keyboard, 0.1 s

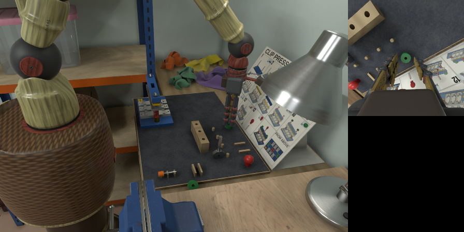R 216 530 801, 0 100 0, 32 0 95, 45. Camera 551, 0 55 84, 100 0 0

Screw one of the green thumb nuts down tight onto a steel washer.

> f7
